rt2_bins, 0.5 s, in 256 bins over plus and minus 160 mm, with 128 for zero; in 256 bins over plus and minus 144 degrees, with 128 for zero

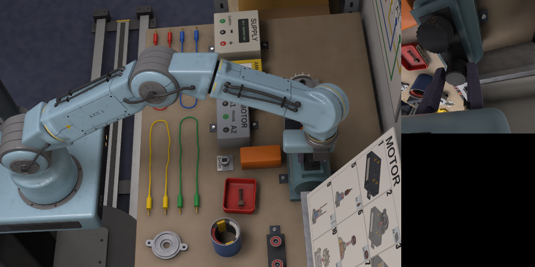R 720 -65 144, 0 -1 -100, 100 -6 0, 34. Camera 606 -789 1434, -10 53 -84, 99 0 -11

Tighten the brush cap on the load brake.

0 121 139 128 128 128 182 134
